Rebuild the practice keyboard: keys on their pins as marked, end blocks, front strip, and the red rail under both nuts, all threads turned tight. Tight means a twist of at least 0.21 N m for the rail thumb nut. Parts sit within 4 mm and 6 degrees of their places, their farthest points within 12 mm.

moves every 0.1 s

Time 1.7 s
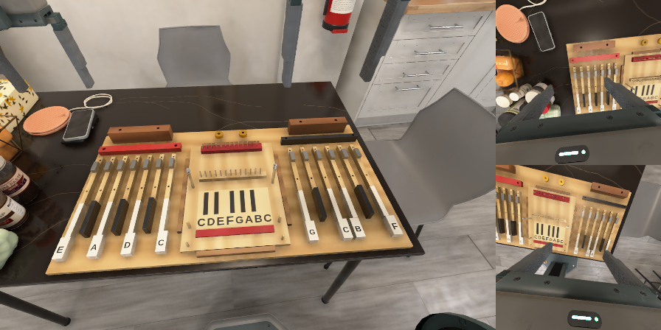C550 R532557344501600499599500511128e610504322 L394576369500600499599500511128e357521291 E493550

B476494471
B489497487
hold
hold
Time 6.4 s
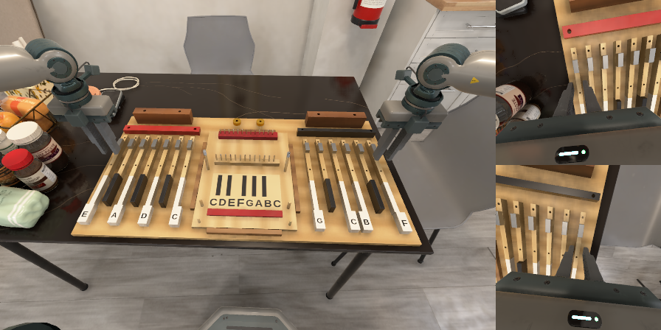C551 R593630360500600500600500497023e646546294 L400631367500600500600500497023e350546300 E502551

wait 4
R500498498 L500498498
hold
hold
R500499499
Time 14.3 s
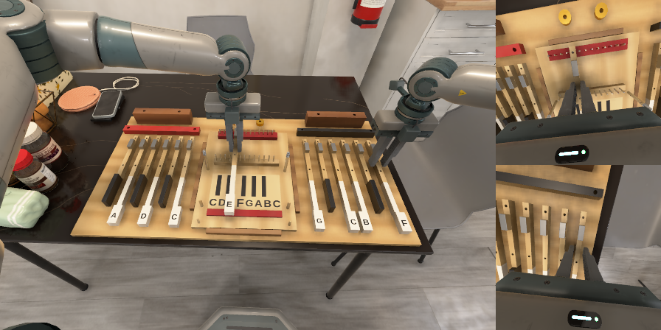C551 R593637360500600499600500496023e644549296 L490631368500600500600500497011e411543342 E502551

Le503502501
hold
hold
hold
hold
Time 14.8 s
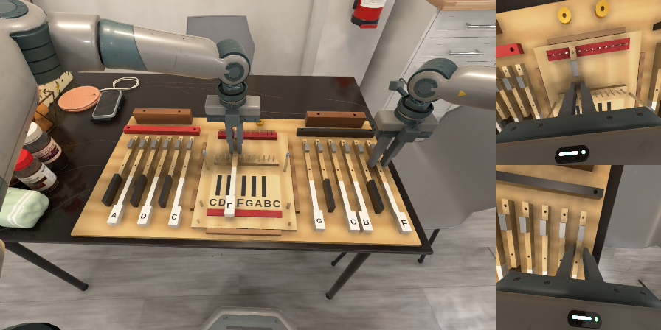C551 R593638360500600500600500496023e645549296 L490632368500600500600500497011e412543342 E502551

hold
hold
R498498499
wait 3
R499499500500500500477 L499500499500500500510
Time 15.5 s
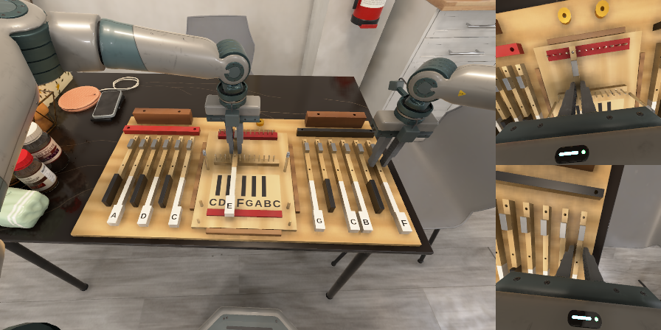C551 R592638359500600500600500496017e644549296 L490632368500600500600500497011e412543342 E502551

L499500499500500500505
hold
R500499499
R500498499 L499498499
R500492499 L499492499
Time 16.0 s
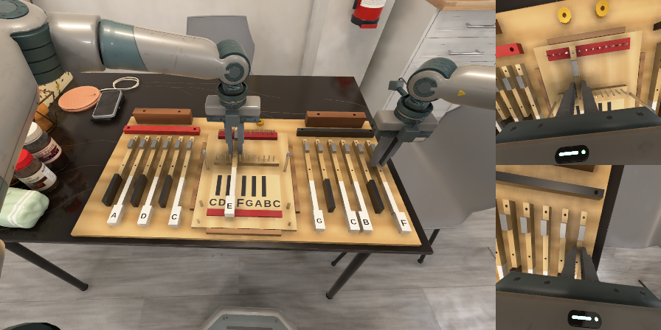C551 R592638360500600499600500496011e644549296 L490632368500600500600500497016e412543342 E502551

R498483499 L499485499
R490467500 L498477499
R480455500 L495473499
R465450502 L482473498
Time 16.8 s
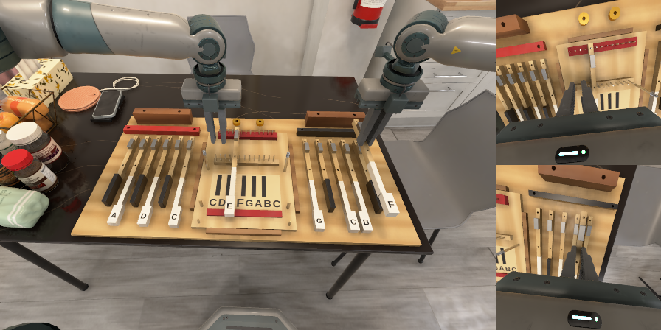C551 R573616361500600500600500496011e636538305 L476620368500600500600500497016e398536337 E502551

R429481504e455487539 L431499495e445502473
R428485504e451489539 L431502495e446505471
R427489505e448491538 L432505495e448507469
R426492505e445493536 L435508495e454509471
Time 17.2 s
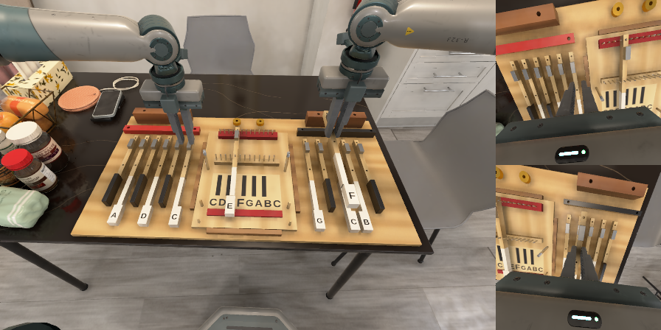C551 R550611363501600499600499496011e621533318 L454621367500600500600500496016e380537327 E502551

R426495505e443495534 L441511495e459511472
R427498504501499501500e441498532 L455516496e471512479
R427500504e439500529 L469520496e482513488
R428503504e437503527 L484520498e492511495
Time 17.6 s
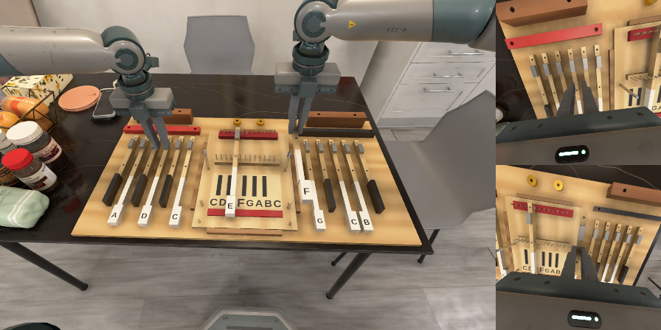C551 R527610366501600500600499496011e602532329 L438626366500600500600500497016e369540319 E502551

R428506504e436505524 L493516499
R431510504 L498510499
R435514504
R448519503
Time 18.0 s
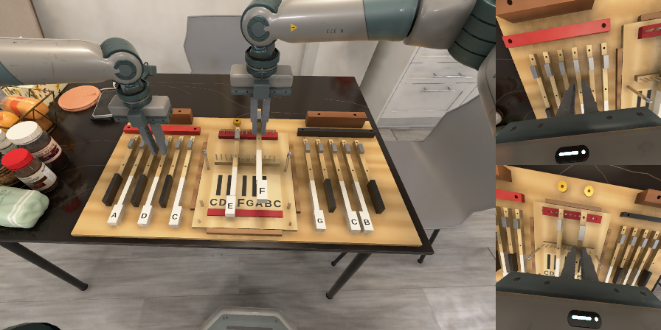C551 R504613367501600500600499496011e582534336 L436630365500600499600500497016e368542318 E502551

R463522502
R480522500
R491518500
R498511499
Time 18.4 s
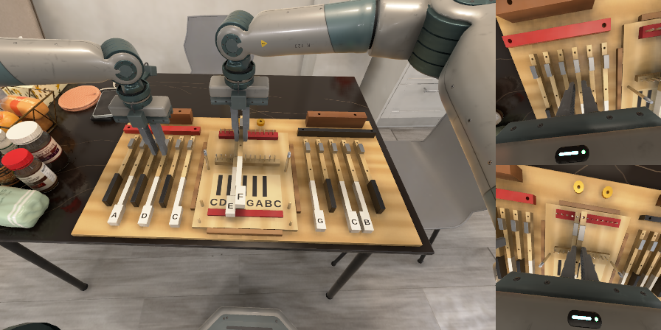C551 R494619368500600500600500496011e573538338 L436630365500600500600500497016e368542318 E502551

R500505499
L501499499
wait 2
R501499499
hold
R502499499 L503499499
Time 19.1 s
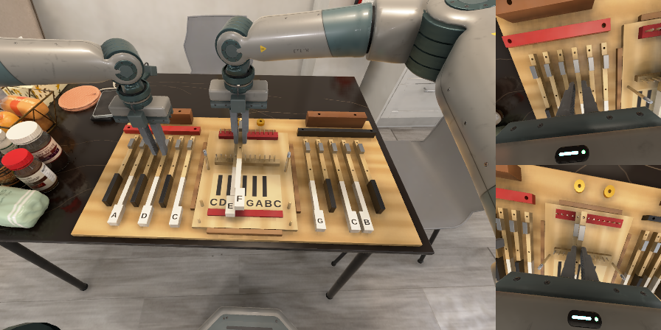C551 R494622368500600500600500496011e572539339 L436630365500600500600500497016e368542319 E502551

hold
R502499499
hold
hold
R501499499
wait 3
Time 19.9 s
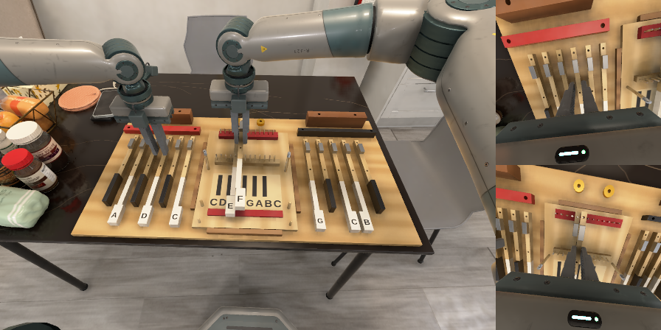C551 R494622368500600500600500496011e573539339 L436630365500600500600500497016e368542319 E502551

hold
R501499499499500500500 L501501499500500500507
R501501499499500501500 L501504499
R500503499 L501509499
R501505499 L501514499
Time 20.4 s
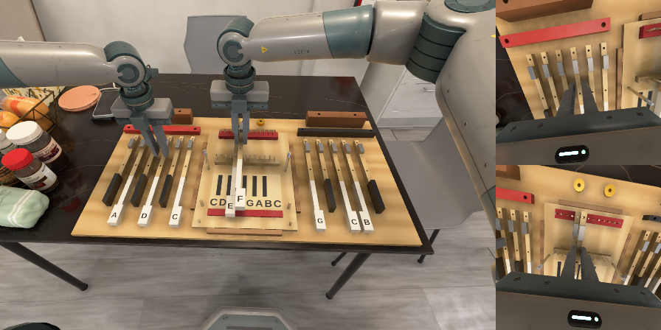C551 R494623368499600499600501496011e573540339 L436632365500600500600500496016e369543319 E502551

R501508499 L501516499
R501510499 L500516499
R501512498 L500512499
R501512498 L501509499
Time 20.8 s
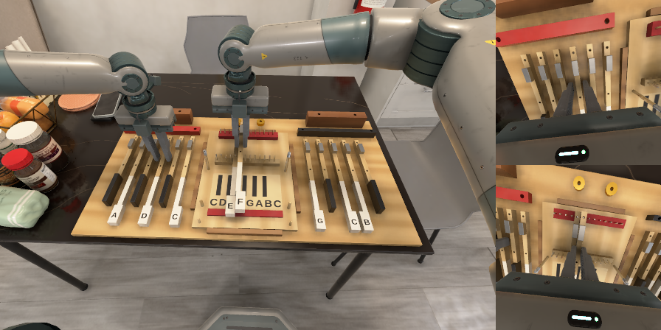C551 R494626368499600499600501496011e573542339 L436638365500600499600500496023e369546320 E502551

R501510498
R501507499
R501504499
hold
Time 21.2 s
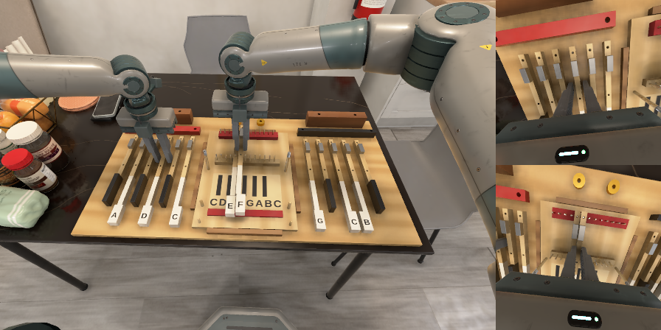C551 R494629368499600499600501496011e573544339 L437639365500600499600500497023e369547320 E502551

hold
hold
R501499499500500500510 L500499499500500500477
R501499499500500500505
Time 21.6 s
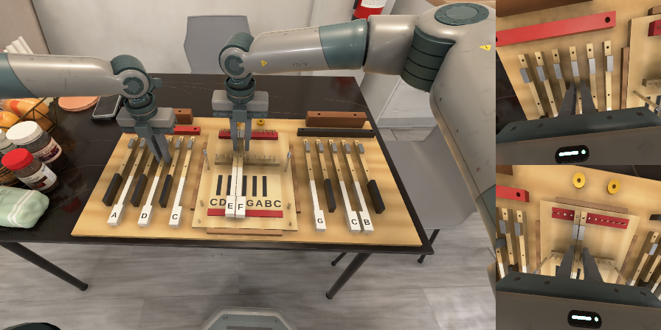C551 R494629368499600499600501496021e573544339 L437639365500600499600500496011e369547320 E502551

hold
hold
L501498499
R502494499 L501493499
R505488498 L502485499
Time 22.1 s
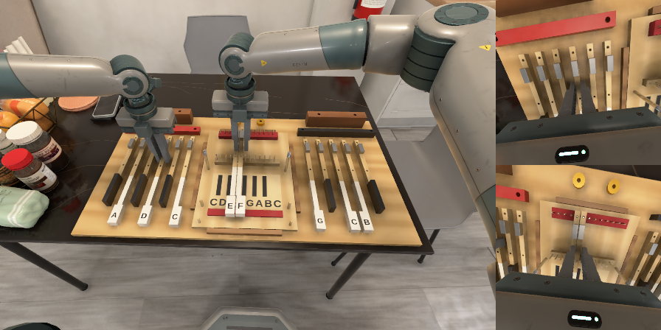C551 R494629368499600499600501496016e573544339 L436638365500600499600500496011e369547320 E502551

R516479497 L505471500
R530475495e527483494 L511459499e506479502
R545476493e540483490 L521452500e512475507
R556482492e549487487 L533449501e523473514
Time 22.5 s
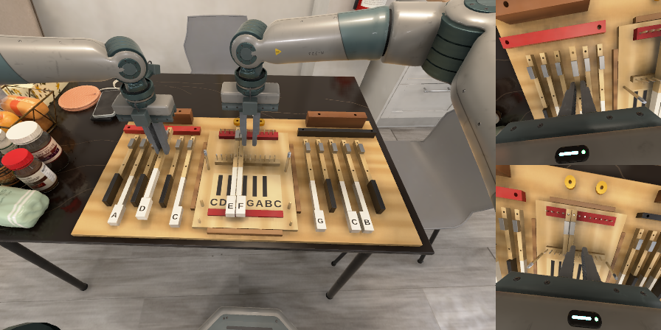C551 R502622367499600499600501496016e581539337 L439628366500600500600500497011e370541320 E502551

R562489491 L543453502e530475519
R565496491500500499500 L551459503e537478523
R565501491 L556468503e542482525
R564505491 L560475504e549485527
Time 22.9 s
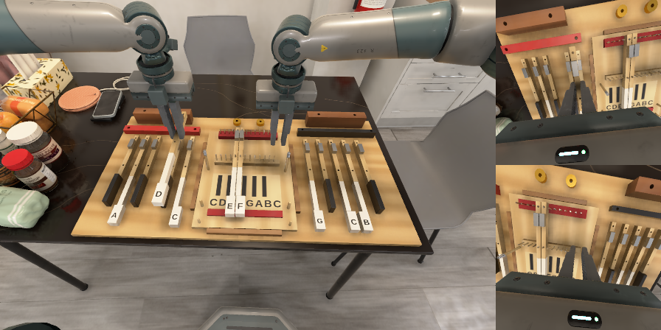C551 R522620364499600500600501496016e599537331 L454614367500600499600500497011e380533326 E502551

R560509491 L563485503e552490527
R554513491 L564495504
R541518493 L559509503
R527521495 L550521503
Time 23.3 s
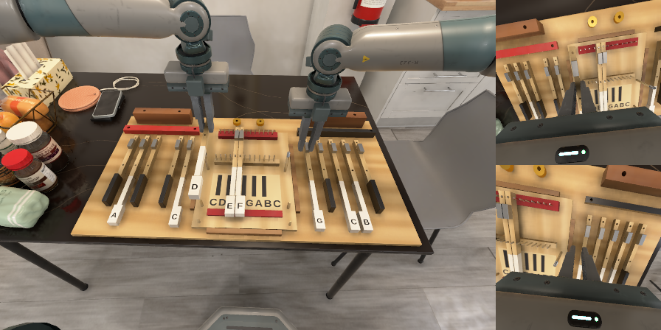C551 R540624362500600500600500496016e614539324 L474611368499600499600501497011e397531335 E502551

R513520497 L534529502
R505516498 L519531500
R501510498 L508527499
L503519499
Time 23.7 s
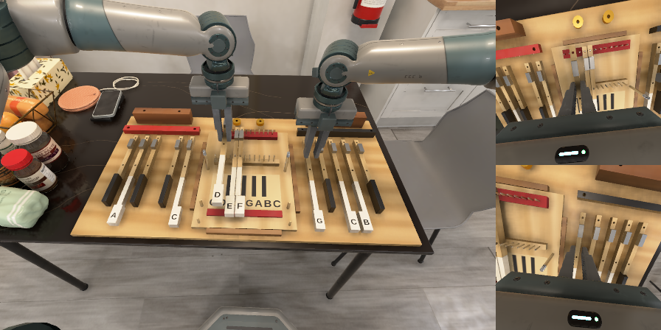C551 R543630361500600499600500497016e616543322 L483621369500600499600500497011e405536339 E502551

L500511499
L500504499
hold
hold
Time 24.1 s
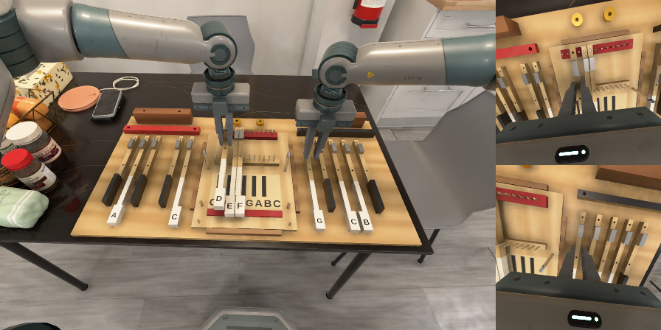C551 R543630361500600499600500496016e616543322 L483624369500600499600500496011e405538339 E502551

hold
hold
hold
R499499499 L499499499
R498499499 L498499499e501498500
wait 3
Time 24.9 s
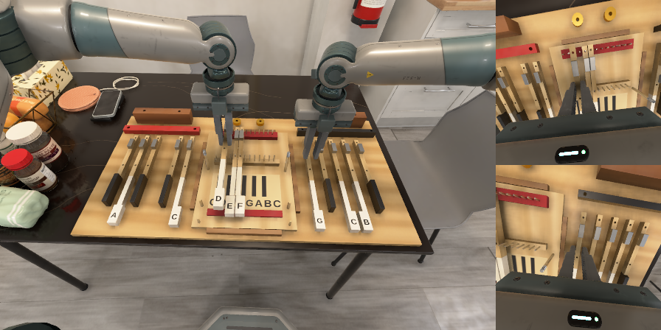C551 R543630361500600499600500496016e616543323 L483624369500600499600500496011e405538339 E502551

hold
R500501500500500500507 L500499499
R500504500 L500500499500500501500
R500510500 L500503499
R500514500 L500506499
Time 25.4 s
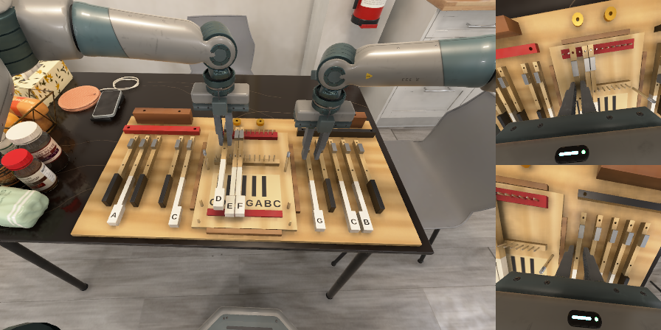C551 R543632361500600499600500496023e616544323 L483624369499600499600501496011e406538339 E502551

R500516499 L500509499
R499516499 L500511499
R499512499 L500513498
R499509499 L500514498
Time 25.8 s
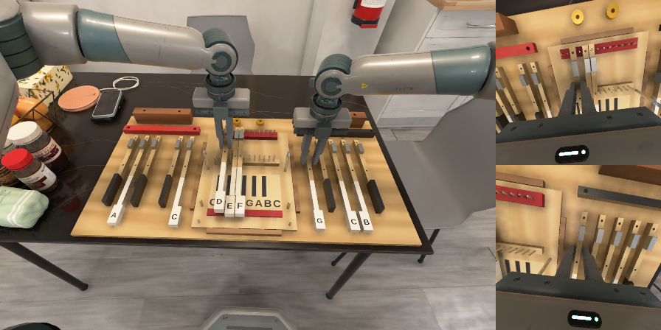C551 R543637361500600499600500496023e615547323 L483627369499600499600501497011e406540340 E502551

L500512499
L500509499
hold
R500499499 L500502499
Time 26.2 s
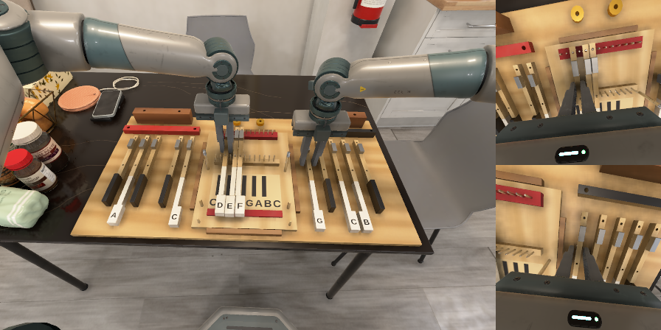C551 R543639361500600499600500496023e615548324 L483632368499600499600501497011e407542340 E502551

hold
hold
hold
R500499499501500500477 L499499499500500500510
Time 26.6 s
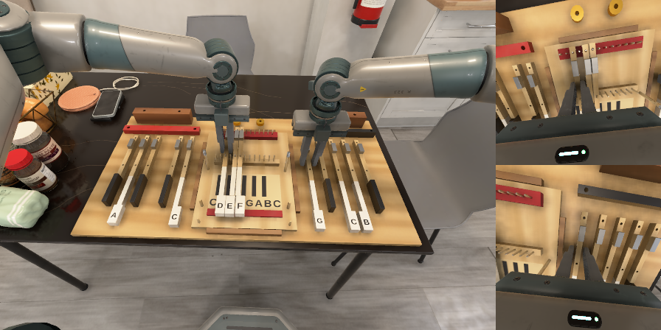C551 R543639361500600499600500496023e615548323 L483632368499600499600501496011e407542340 E502551

L499499499500500500505
L500499499
hold
L500498499
R499493499 L500493499
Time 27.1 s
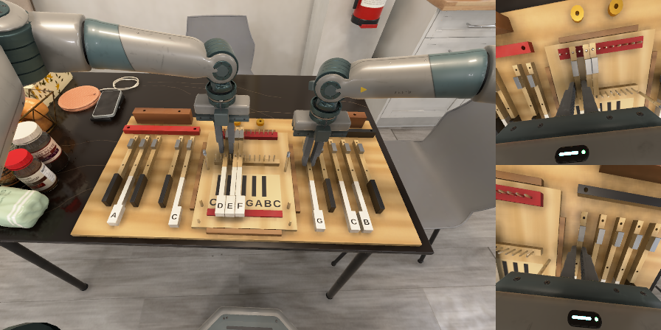C551 R543639361500600500600500496011e615548323 L483632368499600499600501496016e407542340 E502551

R499486499 L500486499
R499471500e499482499 L499478499
R498458499 L496472499
R492447500 L483472498e486484493
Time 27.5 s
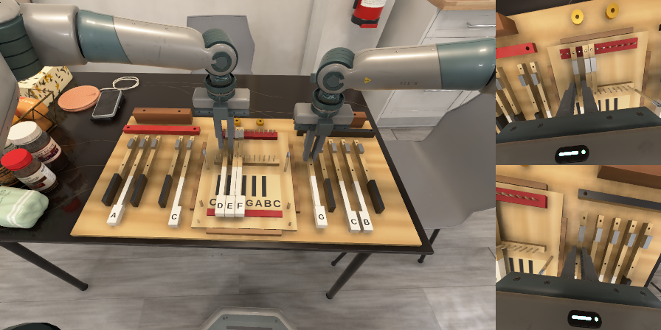C551 R542631362500600500600500496011e616543323 L483626368499600499600501496016e406539340 E502551

R483443501 L468476497e473485488
R470447504 L451482497
R457455506 L440487497
R448468507 L434491496
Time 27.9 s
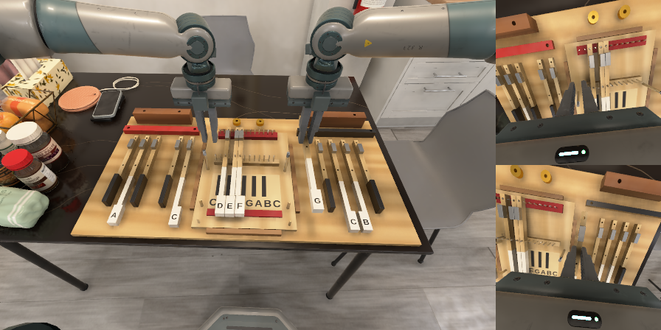C551 R535615363500600500600500496011e610534325 L470620368499600499600501497016e394535335 E502551

R441480508 L432494496
R438493508 L432497496500500500500e448501468
R437503508500500500500 L432499496501500500500
R442515507e443509520 L432502496
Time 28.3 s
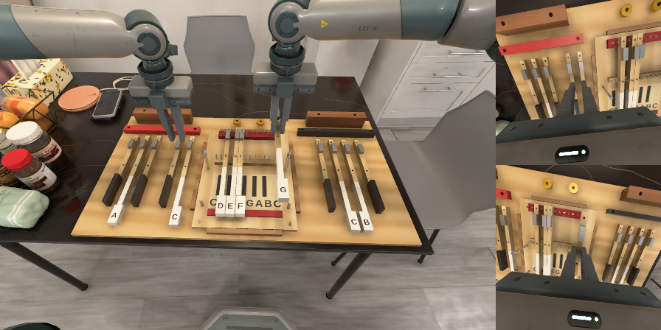C551 R515611366501600500600499496011e593532332 L448619367500600500600500497016e376536324 E502551

R449523506 L433504495
R463528504 L435509496
R477529503 L440513496
R490525501 L454520497500500500500
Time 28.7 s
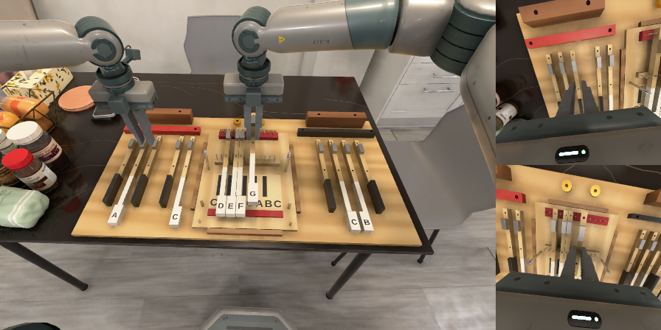C551 R502619368501600499600499496011e579537337 L427622367500600500600500496016e362539312 E502551

R497519500 L469524497
R500511499 L484523498e493511494
L493517498e499507500
L498510499e501504502
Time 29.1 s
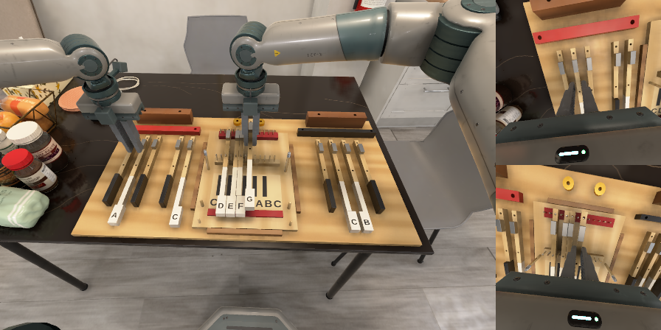C551 R501624368500600500600500496011e578540338 L419629366500600500600500496016e358543308 E502551

Le501503502
hold
hold
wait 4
R502498499 L502498499
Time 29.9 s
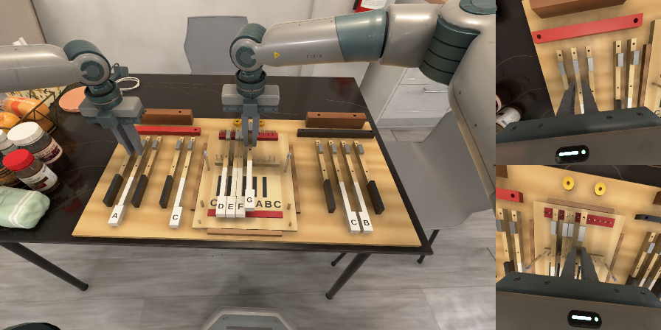C551 R501625368500600500600500496011e578540338 L418631366500600500600500496016e358544309 E502551

hold
hold
hold
L501499499
hold
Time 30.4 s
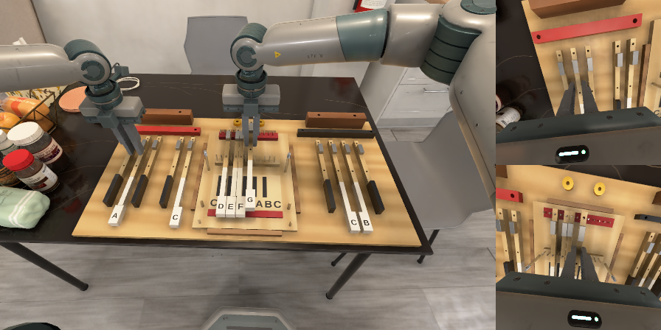C551 R501625368500600500600500496011e578540338 L419631366500600500600500496016e358544309 E502551

L501500499500500500507
R501500498500500501500 L501501499
R502501498 L501504499
R502503498 L501509499
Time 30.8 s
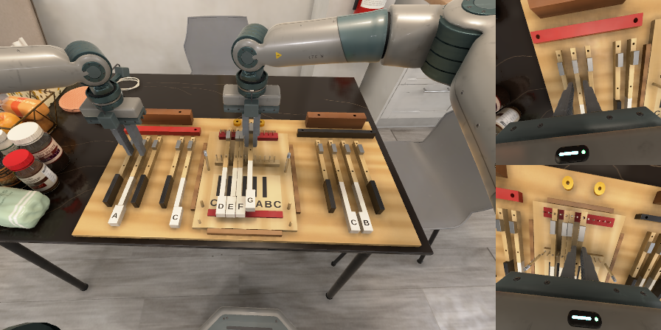C551 R501625368500600500600500496011e579541338 L419632366500600500600500496023e358545309 E502551

R501505498 L501514499
R501509499 L501516499
R501512499 L501516499
R501513499 L501512499
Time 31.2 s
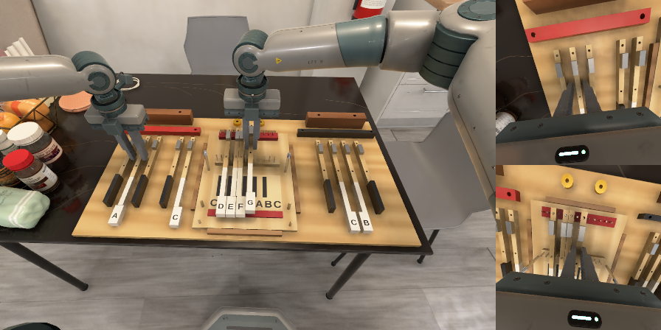C551 R501628368499600500600501496011e579542338 L419637366500600500600500496023e359547310 E502551

R501514499 L501509499
R501511499
R501509499
hold
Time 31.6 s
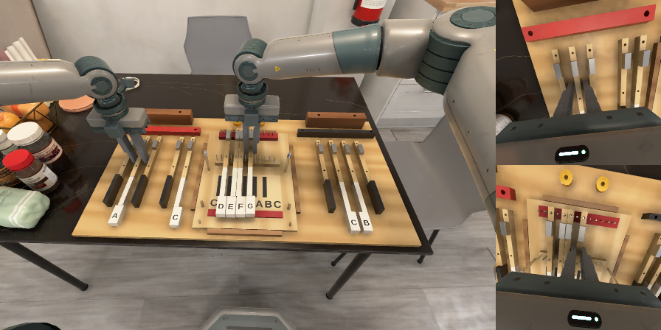C551 R501632368500600500600500496011e579545338 L419639366500600500600500496023e359548310 E502551

hold
hold
R501500499
hold
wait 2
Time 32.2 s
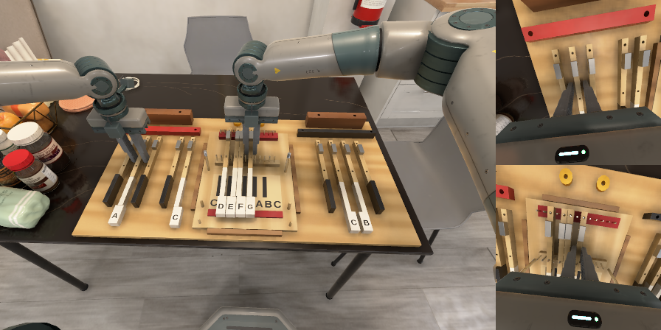C551 R501633368500600500600500496011e579546338 L419639366500600500600500496023e359548310 E502551

R501499499500500500510 L500499499501500500477
R501499499500500500505
hold
L501499499
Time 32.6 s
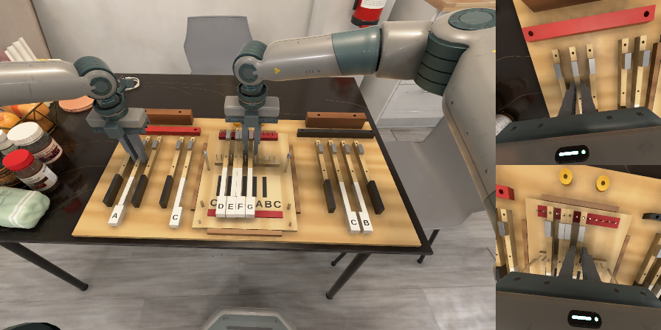C551 R501633368500600500600500496016e579546338 L419639366500600501600500496011e358548310 E502551

R501498499 L501498499
R501493499 L501492499
R501486499 L502484499e502491501
R501478498 L506470499
R504473498 L513459499
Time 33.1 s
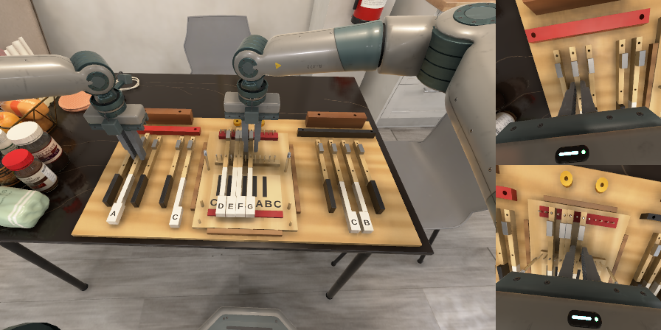C551 R501629368500600500600500496016e579543338 L419635366500600501600500496011e358545309 E502551

R515472498e514483495 L527453499
R529476496e526484492 L541455500
R546481495e540488488 L553462500499500501500
R557485494e549491484 L560469500
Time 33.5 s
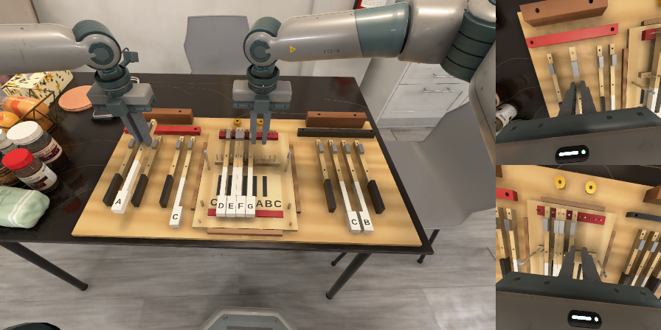C551 R509621367500600500600500496016e587538336 L430621367500600501600500497011e364538314 E502551

R564488493e555494480 L564475501
R566490492e556496477 L566480500
R567492491e554498475 L567484500
R567495491e552499473 L568487500
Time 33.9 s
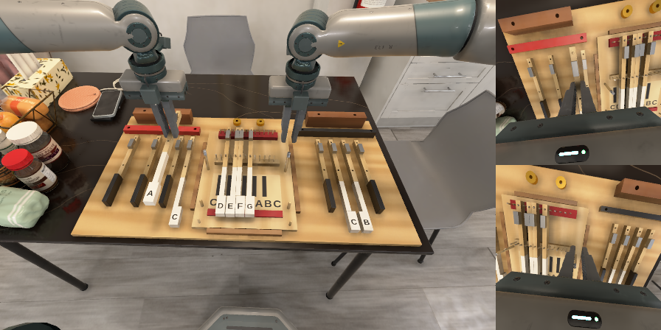C551 R529618365499600500600501496016e605536328 L451614367499600500600501497011e378533325 E502551

R567498492 L568490501
R567500492 L569493500
R567503492 L569496500e558497527
R566506492500500499500 L569499500e559497524
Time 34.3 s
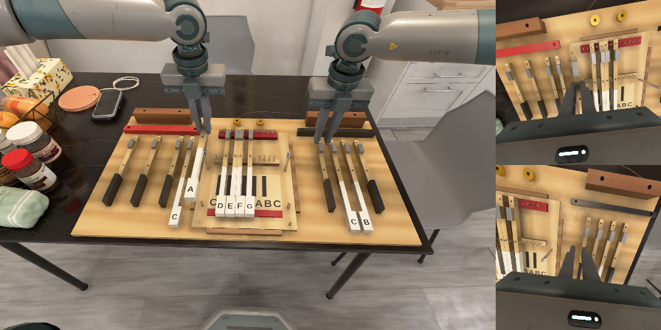C551 R551618363499600500600501496016e622536317 L473611367499600500600501497011e396531334 E502551

R563512492 L568502500e561500522
R557517493 L567505500e560504519
R542523495 L564511500e560509517
R527527496 L559516501e556513514
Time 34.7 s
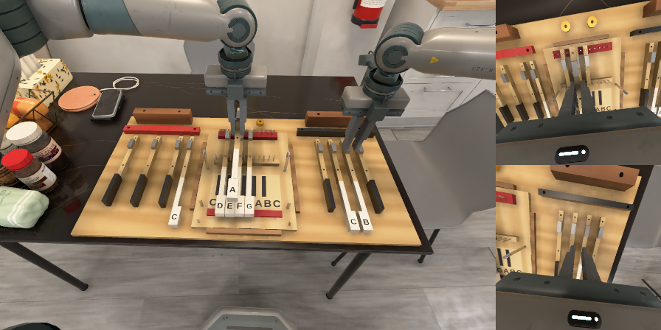C551 R569623361499600500600501497016e634540307 L495613368499600500600501497011e415531341 E502551

R513524497 L545522501e542516510
R505519498 L529526500
L514524499
R499504499 L505518499
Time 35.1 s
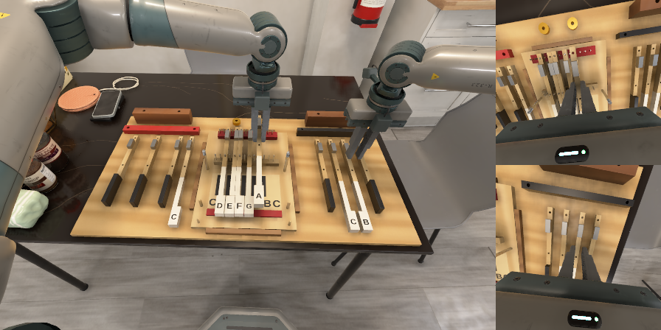C551 R573630360500600500600500497016e636544306 L507621368499600500600501497011e427536344 E502551

L501511499
hold
hold
hold
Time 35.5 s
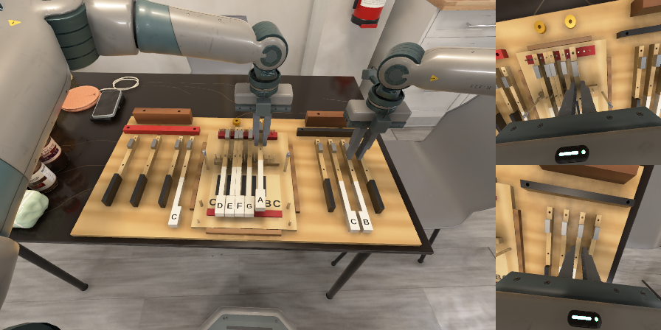C551 R573630360500600500600500497016e636544306 L507624368500600500600500497011e428537344 E502551

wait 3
R498499499 L497499499
R497499499
hold
hold
